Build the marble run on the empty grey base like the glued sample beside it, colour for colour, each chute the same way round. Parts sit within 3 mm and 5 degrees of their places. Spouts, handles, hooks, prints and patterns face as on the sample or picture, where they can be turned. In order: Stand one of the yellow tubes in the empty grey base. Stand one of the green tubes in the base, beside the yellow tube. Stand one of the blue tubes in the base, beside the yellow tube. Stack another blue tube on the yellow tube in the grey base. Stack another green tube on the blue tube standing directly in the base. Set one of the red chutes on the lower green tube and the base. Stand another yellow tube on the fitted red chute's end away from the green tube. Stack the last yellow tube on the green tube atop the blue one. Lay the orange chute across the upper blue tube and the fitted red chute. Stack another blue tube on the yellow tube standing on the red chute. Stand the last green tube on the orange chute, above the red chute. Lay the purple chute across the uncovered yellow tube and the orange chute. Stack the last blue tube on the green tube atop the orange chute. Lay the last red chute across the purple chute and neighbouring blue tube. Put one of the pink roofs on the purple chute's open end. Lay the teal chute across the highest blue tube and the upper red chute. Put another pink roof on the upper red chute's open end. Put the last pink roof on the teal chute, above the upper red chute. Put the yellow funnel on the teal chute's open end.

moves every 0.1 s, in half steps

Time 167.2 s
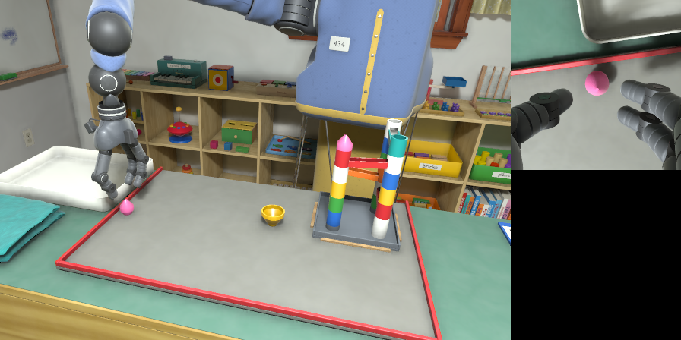C526 R421612453500600500543500590048t500464677i515535678m485534678e406483551

R504520501t500505500i500496500m500495500e494526498
R504542501e488554498
R503556503t500505500i500496500e489556494
R501552503t500505500i500496500m500495500e494538492
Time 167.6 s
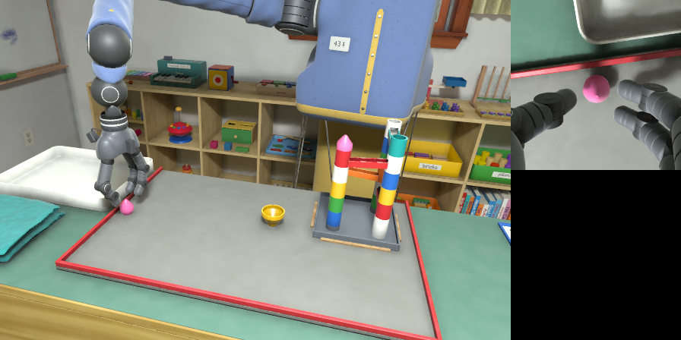C526 R421620453500600500543500590040t500469677i515531678m485530678e404490550

R502540501t500505500i500496500m500495500e499522491
R504522501t500505500i500496500
R504508501t500505500i500496500m500495500
Rt500505500i500496500m500496500
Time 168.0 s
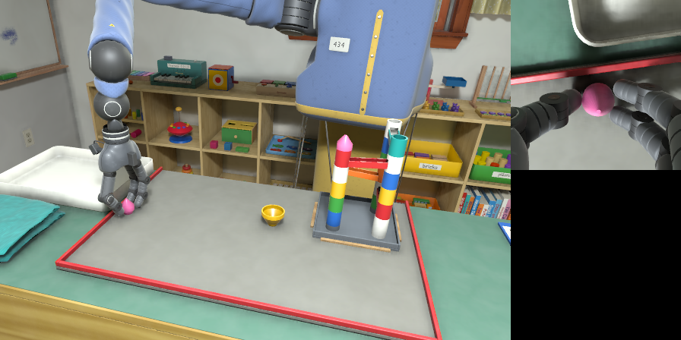C526 R421626453500600500543500590029t500475677i515527678m485525678e404493549

Rt500505500i500496500m500496500
Rt500500499i500496500m500501500
R504494501t500506498i500497499m500496499
R504478501t500516494i500490497m500488496
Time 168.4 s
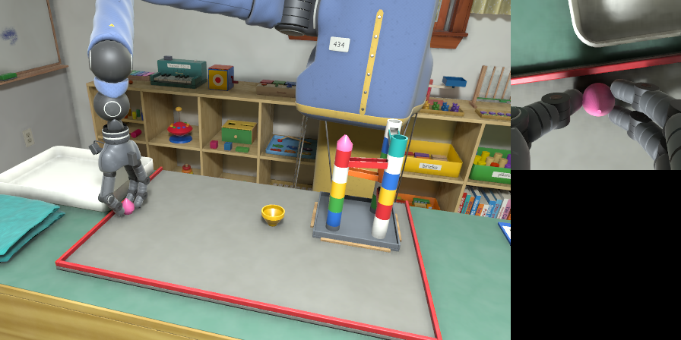C526 R421626453500600500543500590027t500476677i515524678m485525678e404493549

R506458500t500520493i500487496m500485495
R522434497t500518493m500485495
R544418496i500486495m500484495
R568418492t500518493i500485495e510464491
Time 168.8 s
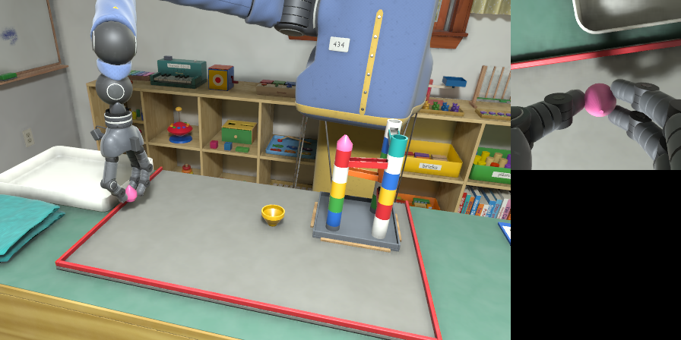C526 R424617453500600500543500590023t500479676i515524678m485524678e405488551

R589432489t500521491i500483494m500482494e515464476
R600444486t500524490i500481494m500480493e519470464
R605450486t500525489i500480493m500479492e520474460
R606454488e521476457
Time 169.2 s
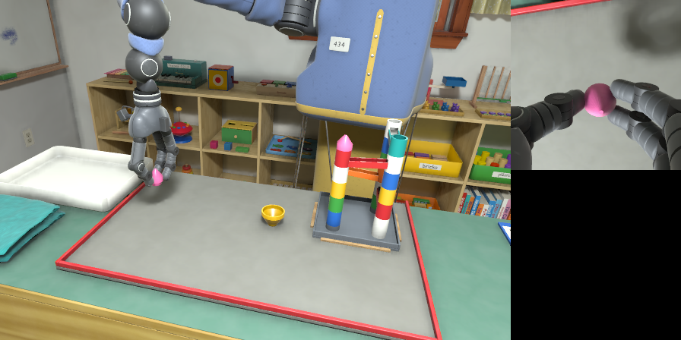C526 R445602450499600500543501590022t500479676i515524678m485523678e409480545

R606454488e525474454
R606454488e527476452
R606452486e530476449
R606454486e535468449
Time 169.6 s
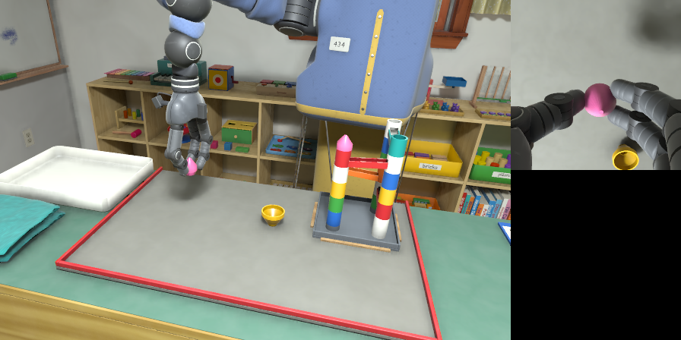C526 R467593447499600500543500590022t500479676i515524678m485523678e415474534

R606454486501500498500e548442447
R606454488e552440448
R608452489501500498500e547456451
R606454488e545470450
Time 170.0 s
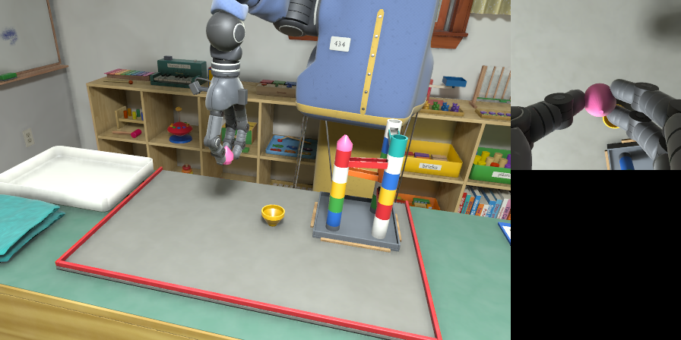C526 R489583444499600500544500590022t500479676i515524678m485523678e426462523

R604454487e545474450
R606454488e549474449
R606454488503500499500e552474448
R606454488e556474450
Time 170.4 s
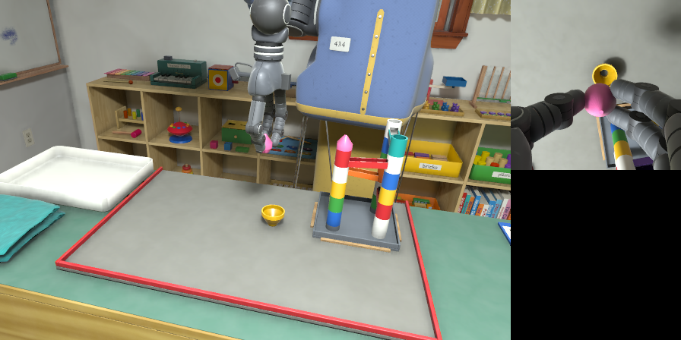C526 R511574441499600501544499590022t500479676i515524678m485523678e437455511

R606454486501500498500e557474452
R606454488e562468456
R606454488e578442464
R606454488e583442468
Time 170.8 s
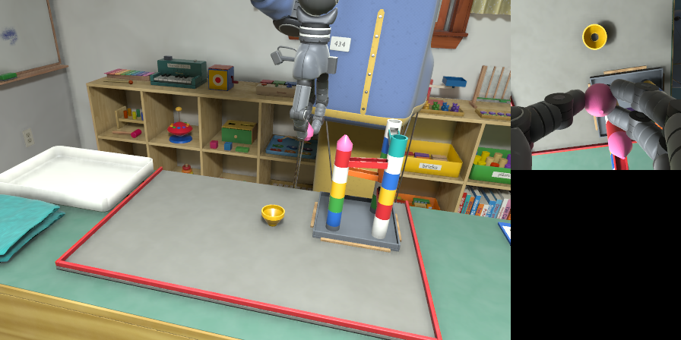C526 R533565438500600501544499590022t500479676i515524678m485523678e452446501

R608452489e576460465
R606454488501500498500e570478463
R605456486e570480463
R606456488e574480464
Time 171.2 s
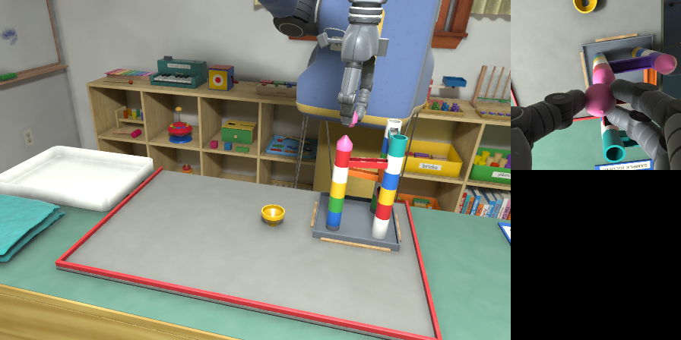C526 R555555435500600502544499590022t500479676i515524678m485523678e470438494

R606458488e576482465
R603476489e575494462
R594496491e567506460
R561520494e542518466
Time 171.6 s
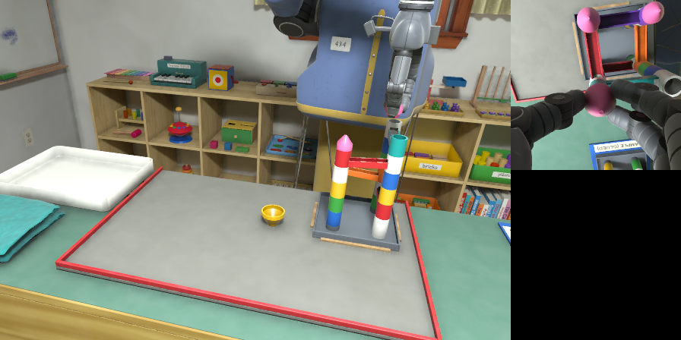C526 R576550432500600502544498590022t500479676i515524678m485523678e486435486

R529532497e513524475
R506524500e498520487
hold
hold
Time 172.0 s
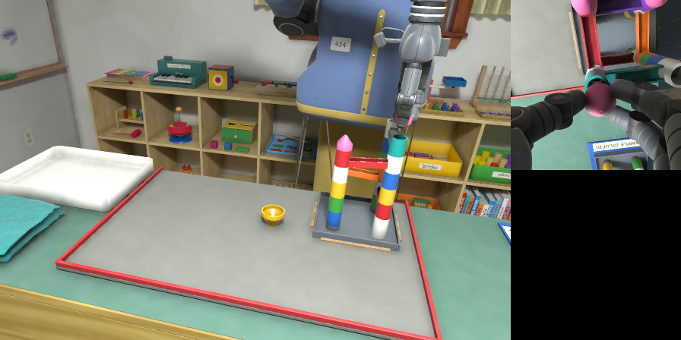C526 R579555431500600502544498590022t500479676i515524678m485523678e488438483

R503498503
hold
hold
R503506499502500501500
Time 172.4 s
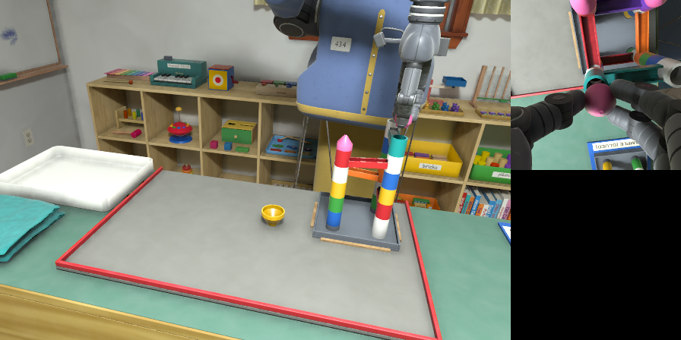C526 R579555432500600502544498590022t500479676i515524678m485523678e488438483

R503512497
R503518497502500501500
R503520499502500501500
R502518501
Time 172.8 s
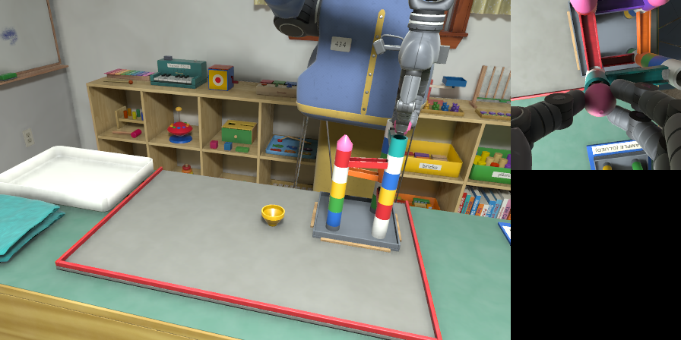C526 R579559431500600503544497590022t500479676i515524678m485523678e489440481

R502516501
R504514501
R504516501
R504518501
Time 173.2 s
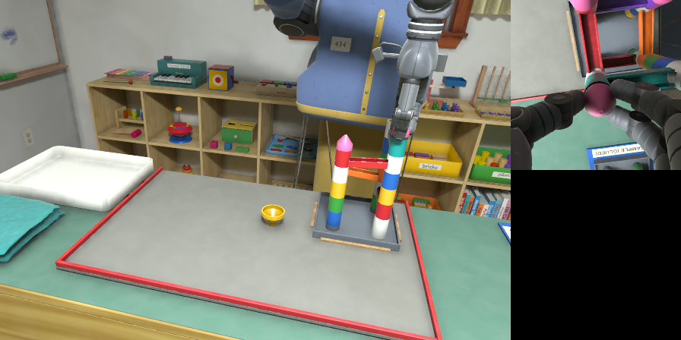C526 R579562431500600503544497590022t500479676i515524678m485523678e489442479

R502520501
hold
Rt500523490i500480492
hold
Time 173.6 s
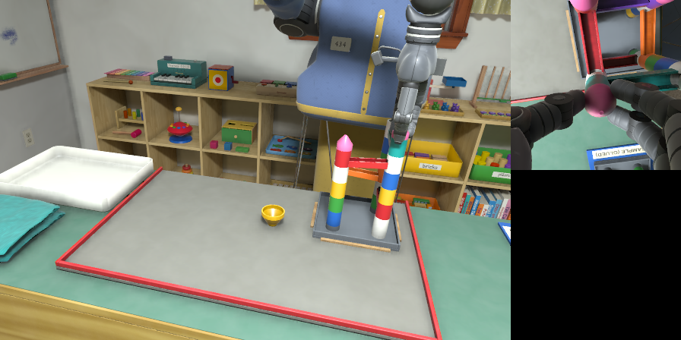C526 R579564431500600503544497590022t500479676i515524677m485523678e488443479

R504510501
Rt500518493i500485495m500484495
R503504503t500506498i500495499m500494499
R503498503t500499500i500501500m500501500
R502498501t500498500i500502500m500502500
R502498501t500497500i500503500m500503500
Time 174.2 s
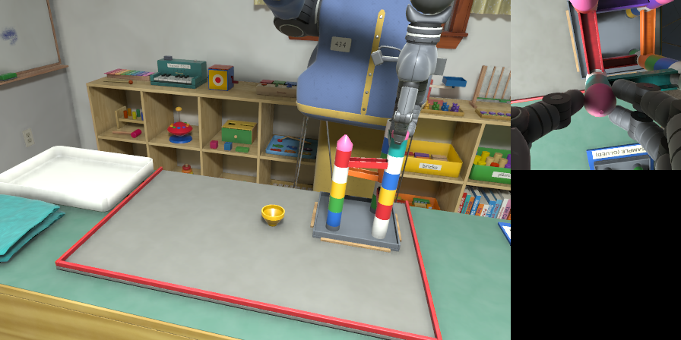C526 R579563431500600503544497590026t500477676i515526678m485525678e488443479

Rt500496500i500504500m500504500
Rt500488500i500511500m500511500
Rt500496500i500503500m500503500
R504486501t500491500i500508500m500508500
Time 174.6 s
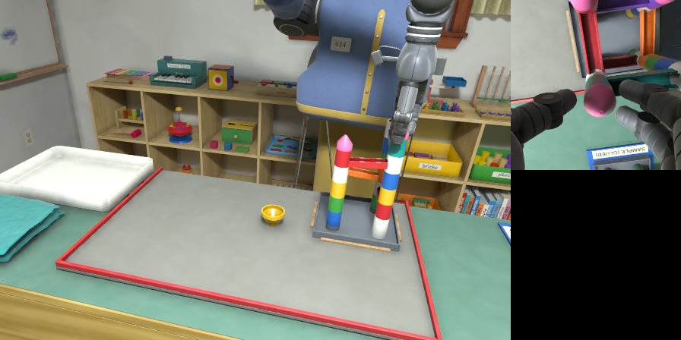C526 R579563431500600503544497590042t500469676i515533678m485532678e488443479

R504470501t500486500i500513500m500513500e502482511
R483458505t500483500i500515500m500515500e488474523
R458456511i500510500m500511500e463476534
R429476515e440490538
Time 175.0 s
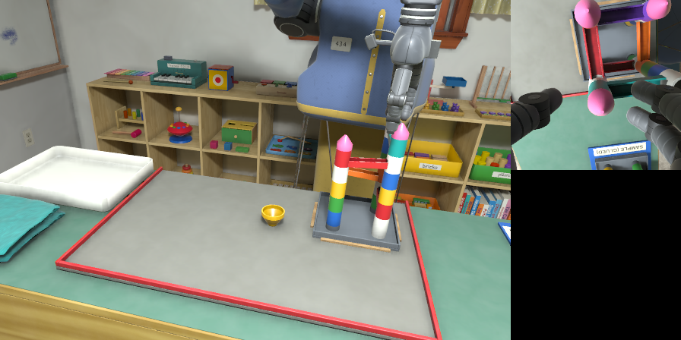C526 R573555432500600503544497590071t500453676i515546678m485546678e485438484

R412506520e426506536
R404526520500500500500e420518534
R404534520e422522534
R406536520499500502500e424524535
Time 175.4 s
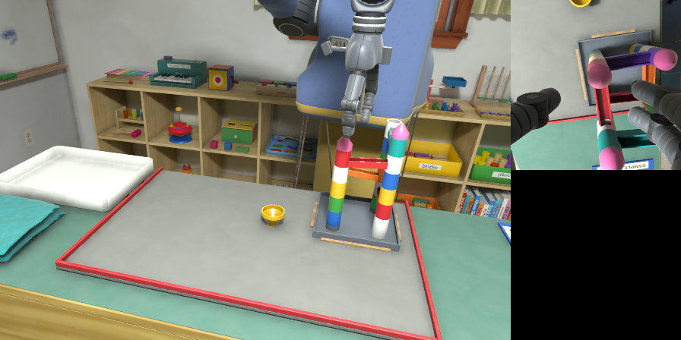C526 R552561436501600503544497590073t500452676i515546678m485547678e469440492

R408536521497500501500e425524538
R408534521e426524542
R406536520e430526543
R411542518499500502500
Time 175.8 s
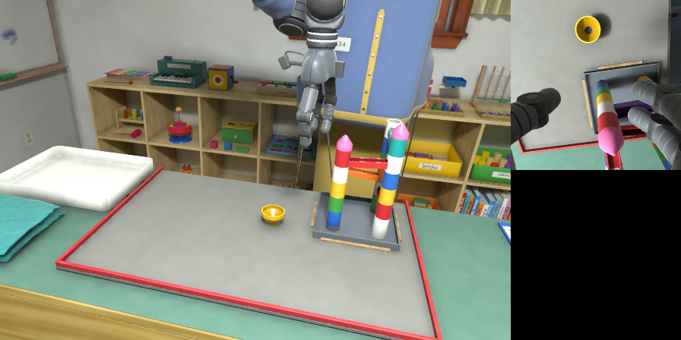C526 R535568440501600502543498590073t500452676i515546678m485547678e453445501

R418556516
R434572513497500501500
R452586511e458554504
R467594510e472558490
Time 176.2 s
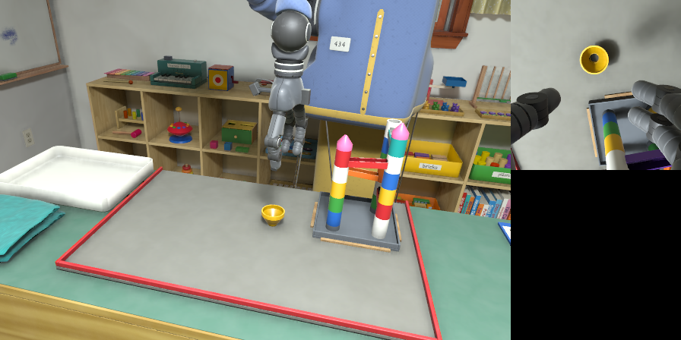C526 R519586443501600501543499590073t500452676i515546678m485547678e442455505

R478598507e479562480
R488596504e485564476
R492592504
R497574503
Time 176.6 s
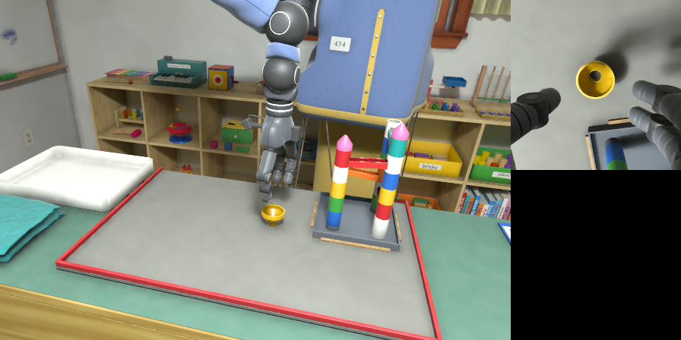C526 R516606444500600501543499590073t500452676i515546678m485547678e439468500

R501552503
R502528501
hold
hold
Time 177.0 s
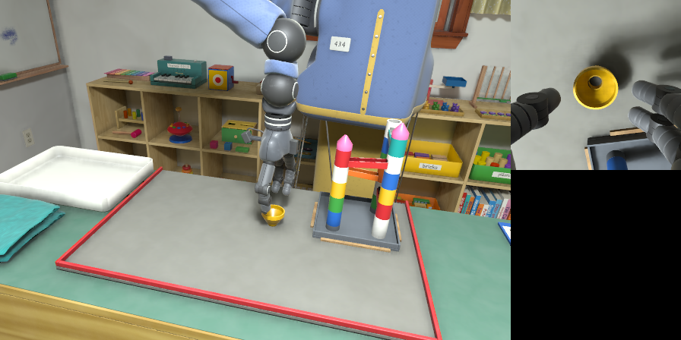C526 R515612444500600501543499590073t500452676i515546678m485547678e439474498

hold
R503512499t500502500i500498500m500498500
R503528499t500505500i500495500m500495500
R504536501e500522489
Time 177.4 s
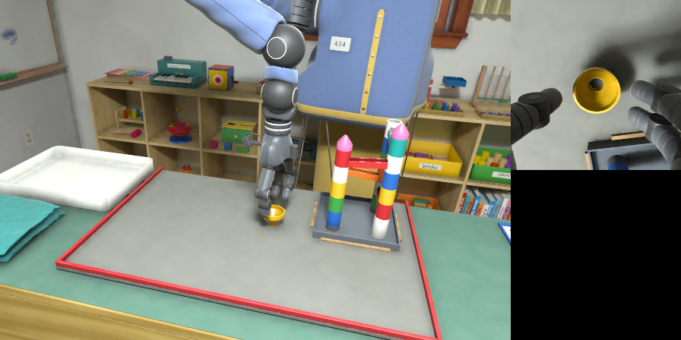C526 R515615444500600501543499590070t500453676i515545678m485545678e439476497

R504534501t500505500i500495500m500495500
R504526501t500505500i500495500m500495500
R502516501t500505500i500495500m500495500
Rt500505500i500495500m500495500
